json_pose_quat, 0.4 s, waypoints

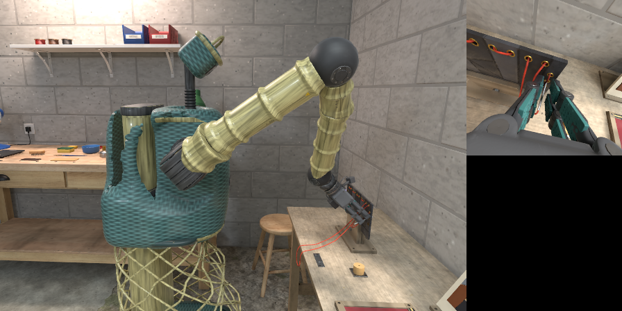R 700 -64 864, 72 0 -69, 0 -100 0, 15. Base. Camera 260 -1124 1326, -4 98 -22, 100 4 0
{"arm": {"position": [0.700, -0.064, 0.864], "rotation": [0.002, -0.920, 0.000, -0.392], "gripper": 0.015}, "base": [0.000, 0.000, 0.000]}

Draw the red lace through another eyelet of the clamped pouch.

{"arm": {"position": [0.696, -0.065, 0.865], "rotation": [0.002, -0.924, 0.000, -0.383], "gripper": 0.018}, "base": [0.001, 0.000, 0.000]}
